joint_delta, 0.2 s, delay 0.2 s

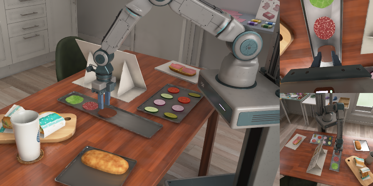R joints 9 56 -10 94 16 32 16, 581 -149 44, -1 1 -100, -70 -71 0, 33. Torso joints 558. Base. Camera 700 1059 717, -20 -87 -45, -98 20 5

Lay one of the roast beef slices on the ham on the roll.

R503517502482501498500500 B500500500
